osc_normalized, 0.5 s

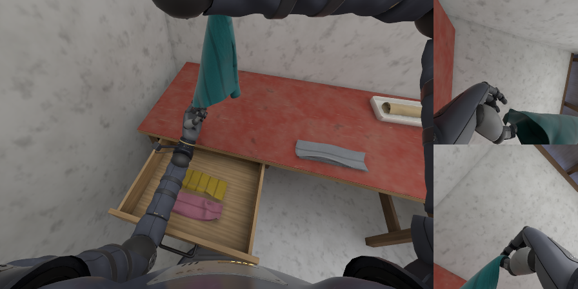R 543 -16 1341, 71 -22 -67, 64 -19 74, 0, tips 15 38 125, 16 52 126, 7 45 62, -10 43 56, -22 42 51. L 575 50 1029, 13 -59 80, -98 -19 1, 29, tips 15 -16 124, 15 -77 125, 6 -43 74, -10 -40 66, -22 -39 60. Base. Head 0 54. Camera 123 0 1426, 58 0 -81, 0 -100 0

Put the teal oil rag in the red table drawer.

[0.000, 0.000, 0.000, 0.000, 0.000, 0.000, 1.00, 0.000, 0.000, 0.000, 0.000, 0.000, 0.000, 0.000, 0.000, 0.000, 0.000, 0.000, 0.000, 0.000, 0.000, 0.000, 0.010, -0.018, 0.018, 0.000, 0.000, 0.000, 0.60, 0.001, -0.032, 0.000, 0.000, 0.050, 0.000, 0.000, 0.000, 0.000, 0.000, 0.000, 0.000, 0.000, 0.000, 0.000, 0.000, 0.000, 0.000, 0.000, 0.000]
